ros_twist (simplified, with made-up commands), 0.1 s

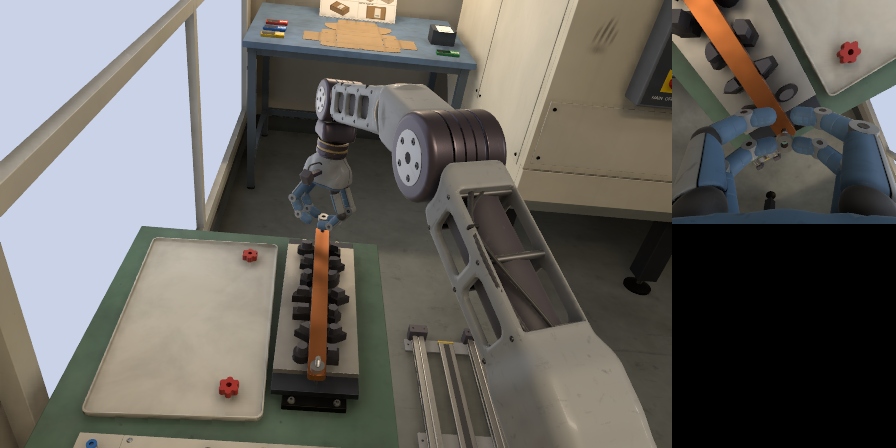R 533 -694 911, 8 12 -99, 86 -52 1, 13, tips 18 -15 131, 18 14 130, -18 16 131, -18 -16 131. Base. Camera 577 201 1518, -7 -83 -56, -99 2 10

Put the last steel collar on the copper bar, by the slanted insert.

twist: {linear: {x: -0.004, y: -0.004, z: -0.011}, angular: {x: 0.00, y: 0.00, z: 0.00}}
gripper: {position: 0.013}
thumb: {thumb_x: 0.000, thumb_y: 0.000, thumb_z: 0.000}
index: {index_x: 0.000, index_y: 0.000, index_z: 0.000}
middle: {middle_x: 0.000, middle_y: -0.011, middle_z: -0.002}
ring: {ring_x: 0.000, ring_y: 0.011, ring_z: -0.001}
cmd_vel: {linear: {x: 0.000, y: 0.000}, angular: {z: 0.00}}
